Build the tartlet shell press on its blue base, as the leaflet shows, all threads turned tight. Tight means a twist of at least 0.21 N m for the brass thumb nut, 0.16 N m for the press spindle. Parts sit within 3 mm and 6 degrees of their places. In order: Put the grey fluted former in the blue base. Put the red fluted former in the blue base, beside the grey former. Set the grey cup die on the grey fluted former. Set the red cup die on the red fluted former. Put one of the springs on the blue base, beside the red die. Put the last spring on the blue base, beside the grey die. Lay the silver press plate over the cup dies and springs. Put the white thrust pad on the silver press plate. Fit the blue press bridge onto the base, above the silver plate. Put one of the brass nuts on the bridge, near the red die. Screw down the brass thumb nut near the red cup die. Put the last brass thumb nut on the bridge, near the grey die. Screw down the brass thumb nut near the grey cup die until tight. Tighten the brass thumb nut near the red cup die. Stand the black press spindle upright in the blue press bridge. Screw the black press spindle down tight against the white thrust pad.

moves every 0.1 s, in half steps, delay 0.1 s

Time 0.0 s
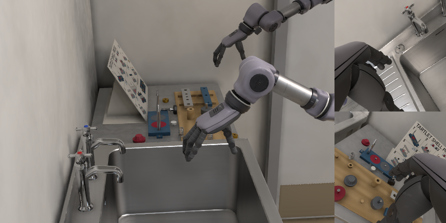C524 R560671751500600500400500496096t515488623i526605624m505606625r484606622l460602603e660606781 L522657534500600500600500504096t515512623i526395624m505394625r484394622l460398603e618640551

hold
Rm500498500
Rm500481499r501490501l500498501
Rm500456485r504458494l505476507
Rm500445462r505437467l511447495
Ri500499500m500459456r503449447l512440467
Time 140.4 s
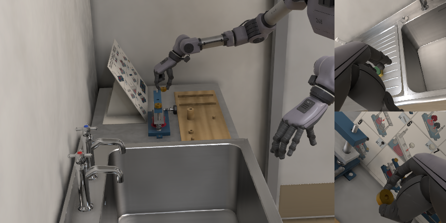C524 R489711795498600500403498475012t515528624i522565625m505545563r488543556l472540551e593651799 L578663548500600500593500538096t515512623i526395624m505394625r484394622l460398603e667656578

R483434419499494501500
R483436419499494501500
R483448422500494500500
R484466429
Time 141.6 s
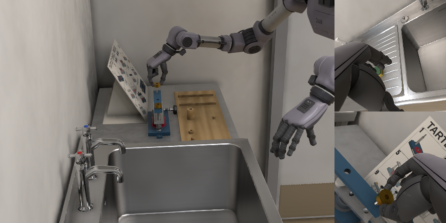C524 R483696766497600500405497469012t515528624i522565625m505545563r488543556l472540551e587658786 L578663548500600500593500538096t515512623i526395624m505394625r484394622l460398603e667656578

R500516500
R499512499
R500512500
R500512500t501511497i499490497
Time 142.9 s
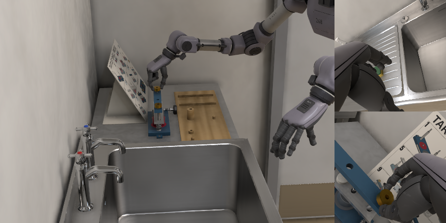C524 R483701766497600500405497469015t514527624i522568626m505545563r488543556l472540551e587660784 L578663548500600500593500538096t515512623i526395624m505394625r484394622l460398603e667656578

Ri500501500
Rt500495500i500505500m500500501
Rt501492500i501507500m500499505r500498505l500499504
Rm500499506r500499505l501498505
Ri500502500m500500506r500500506l501498506
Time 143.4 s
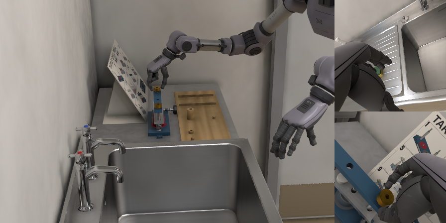C524 R483701766497600500405497469024t515520624i523574625m505544567r488541559l473539554e587660784 L578663548500600500593500538096t515512623i526395624m505394625r484394622l460398603e667656578

Rm500500506r500499506l500499505
Rm500499505
Rr500499503
Rm500500502
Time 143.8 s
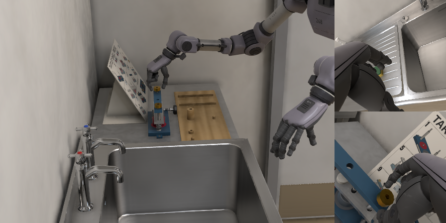C524 R483701766497600500405497469025t515518624i523574625m505543573r489540565l473538559e587660784 L578663548500600500593500538096t515512623i526395624m505394625r484394622l460398603e667656578

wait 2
R508500509499500499500
R517500517497500497500
R515500527
R512500533
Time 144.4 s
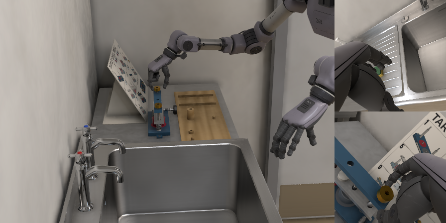C524 R485701768498600499405498469027t515518624i523578626m505544574r489540566l473538559e589658788 L578662548500600500593500538096t515512623i526395624m505394625r484394622l460398603e667656578

R516500531
R525502526i500493500
R531502512i499491499
R530502496i499491499
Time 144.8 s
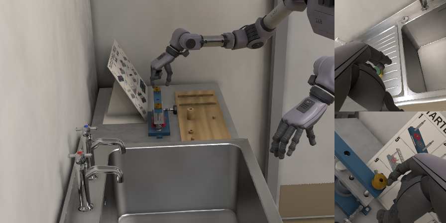C524 R488701775498600499405498470028t515518624i523578626m505544574r489540566l473538559e594654796 L578663548500600500593500537096t515512623i526395624m505394625r484394622l460398603e667656578

R524502482i500496499
R515500475i500501500
R505500468i501504501
R494500465
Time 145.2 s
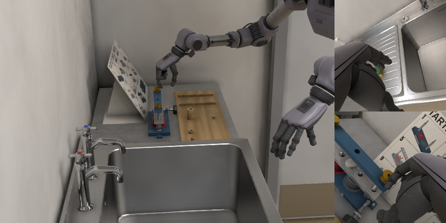C524 R493701771498600499405498469023t515518624i522569625m505544574r489540566l473538559e596656796 L578663548500600500593500537096t515512623i526395624m505394625r484394622l460398603e667656578

R484502469i501507501
R476502476i501510501
R470500490i501512502
R467498504500500500500i501512502
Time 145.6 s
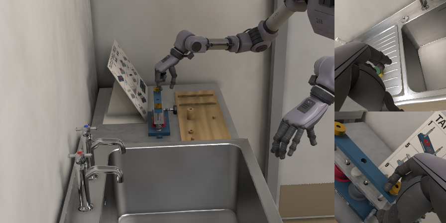C524 R490701765498600499405498469024t515518624i523571625m505544574r489540566l473538559e593660789 L578663548500600500593500538096t515512623i526395624m505394625r484394622l460398603e667656578

R474498517
R484500527
R494502531i500496499
R504500533i500494499
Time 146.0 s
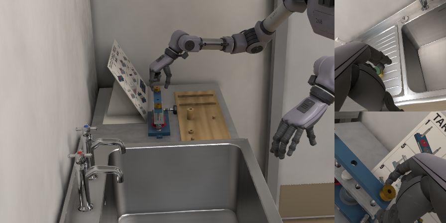C524 R485701769498600499405498469029t515518624i524581627m505544574r489540566l473538559e589658789 L578663548500600500593500538096t515512623i526395624m505394625r484394622l460398603e667656578

R515500530i500493499
R525500523i499491499
R530502510i499490499
R531502498i499491499
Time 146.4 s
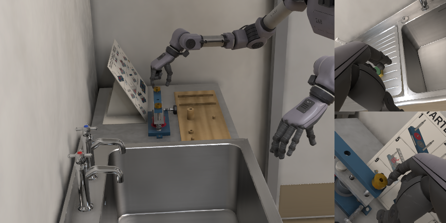C524 R488701775498600499405498469027t515518624i523577626m505544574r489540566l473538559e594654796 L578663548500600500593500537096t515512623i526395624m505394625r484394622l460398603e667656578

R524502482i500494499
R516502473i500499500
R503500469i501504501
R495502466i501506501
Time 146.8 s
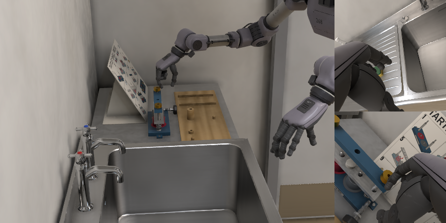C524 R493701771498600499405498469023t515518624i522569625m505544574r489540566l473538559e596656796 L578663548500600500593500537096t515512623i526395624m505394625r484394622l460398603e667656578

R485500470i501508501
R476500476i501511501
R469500488i501513502
R467500504i501512502
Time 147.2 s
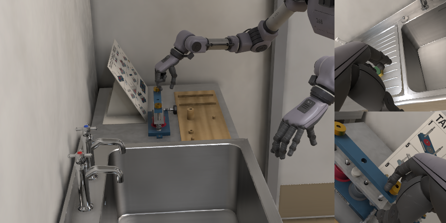C524 R490701765498600498405498469024t515518624i523571625m505544574r489540566l473538559e592660788 L578663548500600500593500538096t515512623i526395624m505394625r484394622l460398603e667656578

R474500517
R485500525i500499500
R497500531i500495499
R505500534i500494499
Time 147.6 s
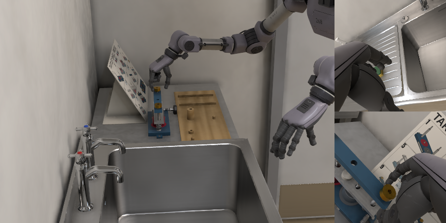C524 R485701769498600499405498469029t515518624i523580626m505544574r489540566l473538559e590658789 L578662548500600500593500538096t515512623i526395624m505394625r484394622l460398603e667656578

R515500530i500493499
R525500523i499492499
R530502510i499490499
R531504498i499491499
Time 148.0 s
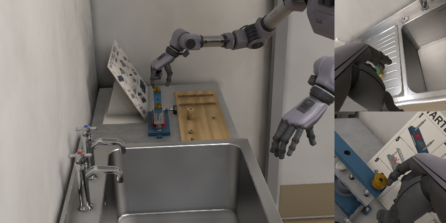C524 R488701775498600499405498469027t515518624i523577626m505544574r489540566l473538559e594654796 L578663548500600500593500537096t515512623i526395624m505394625r484394622l460398603e667656578

R524502482
R516500473i500501500
R505500468i501504501
R496502465i501506501
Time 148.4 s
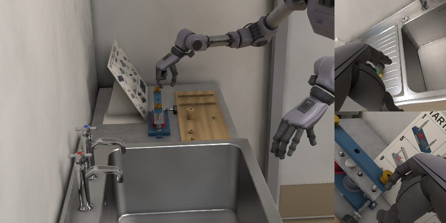C524 R493701771498600499405498469023t515518624i522569624m505544574r489540566l473538559e596656796 L578663548500600500593500537096t515512623i526395624m505394625r484394622l460398603e667656578

R485502467i501508501
R475502474i501511502
R470500490i501512502
R469498505i501511501
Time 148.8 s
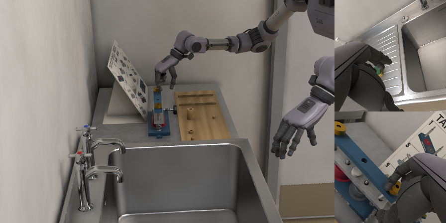C524 R490702765498600498405498469025t515518624i523573626m505544574r489540566l473538559e592660788 L578663548500600500593500538096t515512623i526395624m505394625r484394622l460398603e667656578

R476498518
R483500520i500499500
R481500507i500496500
R480500491i500495500
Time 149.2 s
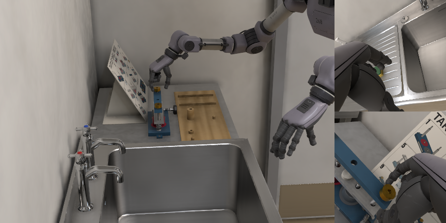C524 R485701768498600499405498469029t515518624i523580626m505544574r489540566l473538559e589659787 L578663548500600500593500538096t515512623i526395624m505394625r484394622l460398603e667656578

R487500490
hold
hold
R500500500
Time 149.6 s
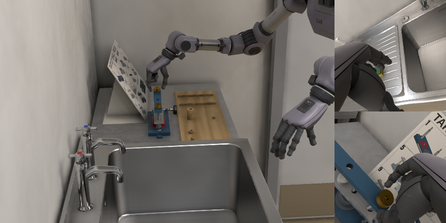C524 R483701766498600499405498469026t515518624i523575626m505544574r489540566l473538559e587659784 L578663548500600500593500538096t515512623i526395624m505394625r484394622l460398603e667656578

R500500500
R510500507
R518500516
R518500524
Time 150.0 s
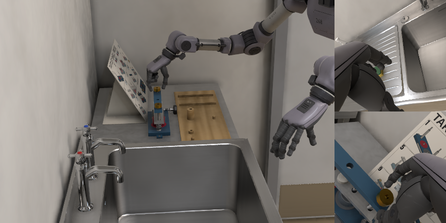C524 R484701767498600499405498469026t515518624i523575626m505544574r489540566l473538559e589659787 L578662548500600500593500538096t515512623i526395624m505394625r484394622l460398603e667656578

R512500530
R515500530i500494499
R525502526i499492499
R529502513i499490499
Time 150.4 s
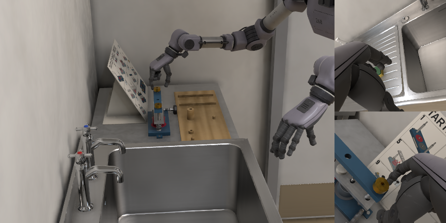C524 R487701773498600499405498469029t515518624i524581626m505544574r489540566l473538559e592655794 L578662548500600500593500538096t515512623i526395624m505394625r484394622l460398603e667656578

R531502498i499490499
R524502482i500493499
R515502472i500498499
R503500469i500503500
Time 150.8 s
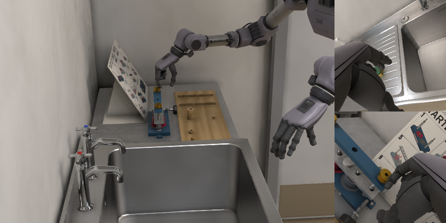C524 R493701772498600499405498469023t515518624i522569625m505544574r489540566l473538559e596655797 L578663548500600500593500537096t515512623i526395624m505394625r484394622l460398603e667656578

R495502466i501506501
R484502469i501508502
R475502474i501510502
R470500490i501512502
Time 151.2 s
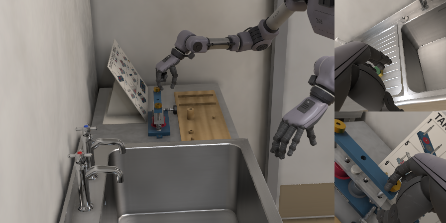C524 R491702766498600498405498469022t515518624i522568624m505544574r489540566l473538559e594659790 L578663548500600500593500538096t515512623i526395624m505394625r484394622l460398603e667656578

R470498504i501510501
R477500517i501506500
R484500524i500499500
R495500530i500496500
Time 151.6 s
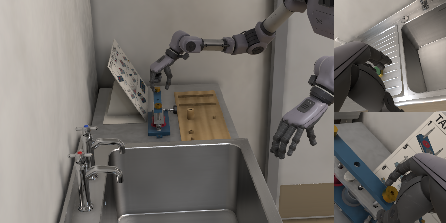C524 R486702767498600499405498469028t515518624i523580626m505544574r489540566l473538559e589659787 L578663548500600500593500538096t515512623i526395624m505394625r484394622l460398603e667656578

R505500534i500495500
R516502531i500494499
R525502526i499492499
R530502510i499490499
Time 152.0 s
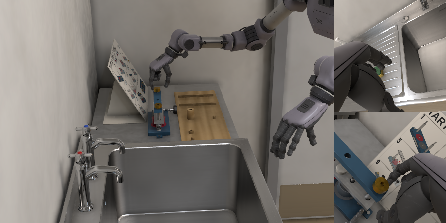C524 R486701773498600499405498469029t515518624i524581626m505544574r489540566l473538559e591656792 L578662548500600500593500538096t515512623i526395624m505394625r484394622l460398603e667656578

R533502496i499491499
R526502483i500493499
R517502472
R506502466
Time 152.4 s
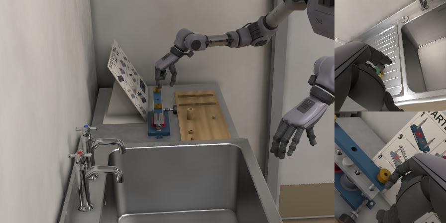C524 R493701772498600499405498469024t515518624i523570625m505544574r489540566l473538559e596655797 L578663548500600500593500538096t515512623i526395624m505394625r484394622l460398603e667656578

R495500466i500503501
R484500469i501506501
R475500477i501508501
R472500491i501510502
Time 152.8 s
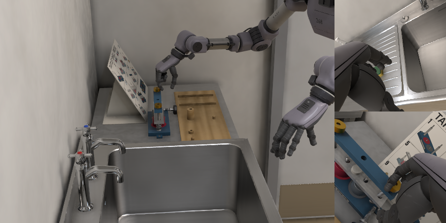C524 R491702766498600498405498469022t515518624i522566624m505544574r489540566l473538559e594659790 L578663548500600500593500538096t515512623i526395624m505394625r484394622l460398603e667656578

R470500504i501511502
R474500517i501508501
R483500528
R497500531i500500499
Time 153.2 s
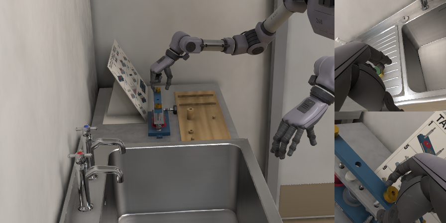C524 R486702766498600499405498469027t515518624i523578626m505544574r489540566l473538559e590660787 L578662548500600500593500538096t515512623i526395624m505394625r484394622l460398603e667656578

R507500533i500497500
R515500530i500494500
R524500524i499492500
R530502510i499490499
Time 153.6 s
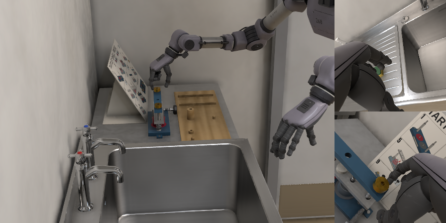C524 R487701773498600499405498469030t515518624i524582626m505544574r489540566l473538559e592655794 L578662548500600500593500538096t515512623i526395624m505394625r484394622l460398603e667656578

R531504498i499490499
R524502482i499492499
R516502471
R506502463
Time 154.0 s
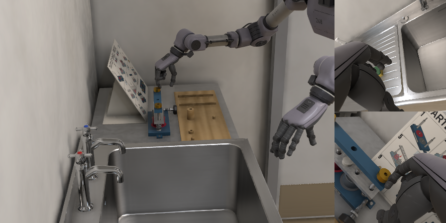C524 R492702773498600499405498469023t515518624i522569625m505544574r489540566l473538559e596655797 L578663548500600500593500537096t515512623i526395624m505394625r484394622l460398603e667656578

R496502465i500503500
R485500467i501506501
R475500474i501509502
R472500488i501511502
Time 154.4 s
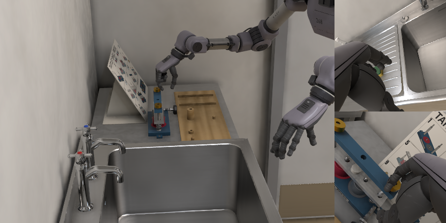C524 R491702766498600499405498469021t515518624i522565624m505544574r489540566l473538559e594660790 L578663548500600500593500538096t515512623i526395624m505394625r484394622l460398603e667656578

R470500504i501512502
R474500517i501509501
R480498522
R483498508i500499499
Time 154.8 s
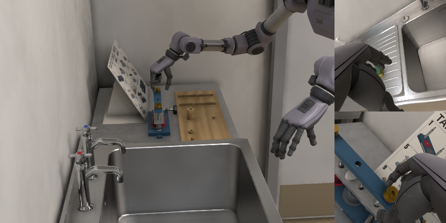C524 R485702767498600499405498469028t515518624i523579626m505544574r489540566l473538559e589659787 L578662548500600500593500538096t515512623i526395624m505394625r484394622l460398603e667656578

R483500491i500496499
R487502487
hold
Ri500499500
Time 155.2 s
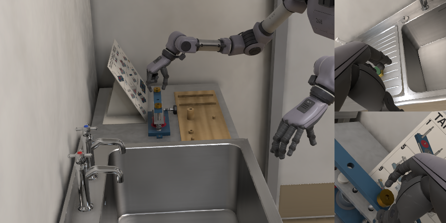C524 R482702766498600499405498469027t515518624i523576625m505544574r489540566l473538559e587660783 L578662548500600500593500538096t515512623i526395624m505394625r484394622l460398603e667656578

hold
R501500501
R510498510
R518498519
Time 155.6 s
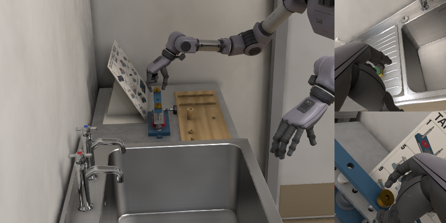C524 R483702766498600499405498469026t515518624i523575625m505544574r489540566l473538559e588659785 L578662548500600500593500538096t515512623i526395624m505394625r484394622l460398603e667656578

R517500526
R511500531
R516500531i500494500
R526502524i500493500
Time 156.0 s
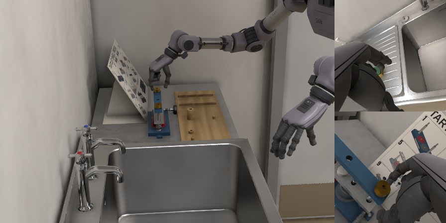C524 R486701772498600499405498469029t515518624i523580626m505544574r489540566l473538559e591656792 L578662548500600500593500538096t515512623i526395624m505394625r484394622l460398603e667656578

R531504512i499491499
R530504496500500500500i499491499
R523502483i500494499
R515500475i500499500
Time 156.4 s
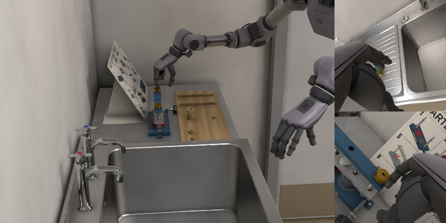C524 R492702774498600499405498469024t515518624i523571625m505544574r489540566l473538559e596655797 L578663548500600500593500537096t515512623i526395624m505394625r484394622l460398603e667656578

R505500468i500502500
R495500466i501504501
R484500469i501506501
R476500476i501508501
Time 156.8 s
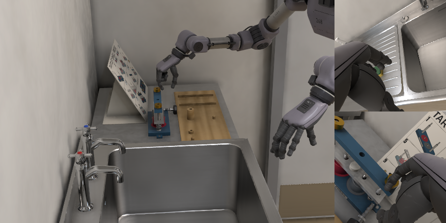C524 R492702768498600499405498469022t515518624i522567624m505544574r489540566l473538559e595659792 L578663548500600500593500537096t515512623i526395624m505394625r484394622l460398603e667656578

R469500488i501512502
R467500504i501512502
R474500517i501510501
R481500524
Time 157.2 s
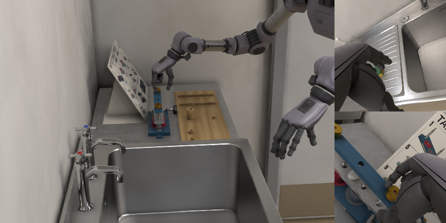C524 R487702765498600499405498469027t515518624i523578626m505544574r489540566l473538559e590660787 L578662548500600500593500538096t515512623i526395624m505394625r484394622l460398603e667656578

R481500510i500498500
R480500491i500495500
R487500490
hold
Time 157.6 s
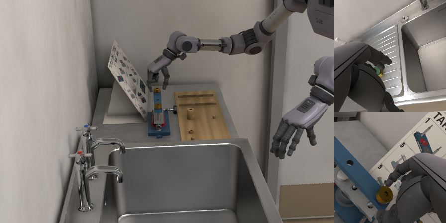C524 R483702766498600499405498469027t515518624i523576626m505544574r489540566l473538559e587660784 L578662548500600500593500538096t515512623i526395624m505394625r484394622l460398603e667656578

hold
R500500500
R501500499
R508500506
